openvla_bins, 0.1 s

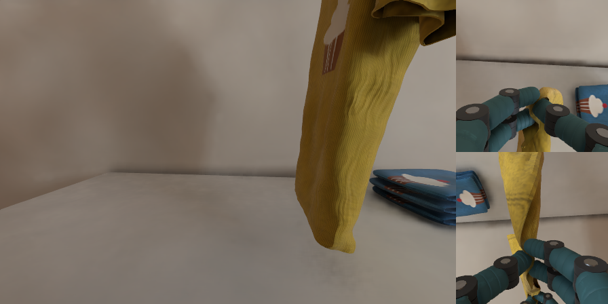R 145 -306 145, 5 74 67, -99 -2 11, 0, tips 0 -9 144, 12 1 146, -12 3 146. L 162 -332 300, 6 71 70, 99 1 -10, 0, tips 0 8 145, 12 -1 146, -12 -3 146. Base. Head 6 9. Camera 977, 0 -99 -15

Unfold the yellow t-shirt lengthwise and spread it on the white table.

128 128 128 128 128 128 0 128 128 128 128 128 128 128 128 128 128 128 128 128 128 128 0 128 128 128 128 128 128 128 128 128 128 116 128 128 128
